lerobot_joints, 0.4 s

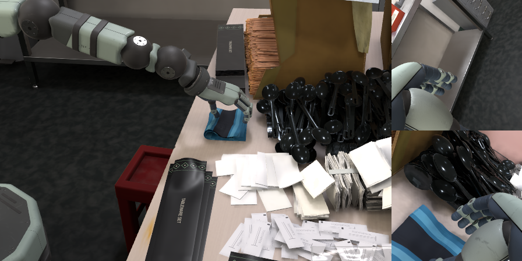R joints 120 69 -22 34 -13 -24 4, 393 -825 33, 28 2 -96, 45 -88 12, 55, tips 13 5 104, 18 73 105, 3 73 105, -10 73 102. L joints 142 -5 47 89 45 -16 5, 552 -14 171, 0 0 -100, -100 0 0, 81, tips 13 10 103, 18 -89 104, 3 -89 105, -11 -90 102. Torso joints 570. Camera -459 -1480 725, 61 55 -56, 63 -77 -7
{"right_j1.pos": 120.0, "right_j2.pos": 68.7, "right_j3.pos": -21.6, "right_j4.pos": 33.9, "right_j5.pos": -13.1, "right_j6.pos": -23.7, "right_j7.pos": 4.5, "right_grip.pos": 69, "right_thumb_x.pos": 12.6, "right_thumb_y.pos": 5.3, "right_thumb_z.pos": 104.2, "right_index_x.pos": 17.9, "right_index_y.pos": 73.2, "right_index_z.pos": 105.4, "right_middle_x.pos": 3.3, "right_middle_y.pos": 73.4, "right_middle_z.pos": 105.4, "right_ring_x.pos": -10.5, "right_ring_y.pos": 73.1, "right_ring_z.pos": 102.5, "left_j1.pos": 142.3, "left_j2.pos": -5.2, "left_j3.pos": 46.7, "left_j4.pos": 89.1, "left_j5.pos": 45.5, "left_j6.pos": -15.8, "left_j7.pos": 4.8, "left_grip.pos": 100, "left_thumb_x.pos": 12.6, "left_thumb_y.pos": 10.3, "left_thumb_z.pos": 103.3, "left_index_x.pos": 17.8, "left_index_y.pos": -89.0, "left_index_z.pos": 104.3, "left_middle_x.pos": 3.4, "left_middle_y.pos": -89.5, "left_middle_z.pos": 105.3, "left_ring_x.pos": -10.6, "left_ring_y.pos": -90.1, "left_ring_z.pos": 102.1, "t1.pos": 570.3}

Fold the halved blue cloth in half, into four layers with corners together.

{"right_j1.pos": 121.0, "right_j2.pos": 68.6, "right_j3.pos": -22.4, "right_j4.pos": 34.2, "right_j5.pos": -13.0, "right_j6.pos": -23.9, "right_j7.pos": 4.4, "right_grip.pos": 69, "right_thumb_x.pos": 12.7, "right_thumb_y.pos": 5.5, "right_thumb_z.pos": 104.2, "right_index_x.pos": 17.9, "right_index_y.pos": 73.2, "right_index_z.pos": 105.4, "right_middle_x.pos": 3.3, "right_middle_y.pos": 73.6, "right_middle_z.pos": 105.4, "right_ring_x.pos": -10.4, "right_ring_y.pos": 73.3, "right_ring_z.pos": 102.5, "left_j1.pos": 142.3, "left_j2.pos": -5.1, "left_j3.pos": 46.7, "left_j4.pos": 89.2, "left_j5.pos": 45.5, "left_j6.pos": -15.8, "left_j7.pos": 4.8, "left_grip.pos": 100, "left_thumb_x.pos": 12.6, "left_thumb_y.pos": 10.3, "left_thumb_z.pos": 103.3, "left_index_x.pos": 17.8, "left_index_y.pos": -89.0, "left_index_z.pos": 104.3, "left_middle_x.pos": 3.4, "left_middle_y.pos": -89.5, "left_middle_z.pos": 105.3, "left_ring_x.pos": -10.6, "left_ring_y.pos": -90.1, "left_ring_z.pos": 102.1, "t1.pos": 570.3}
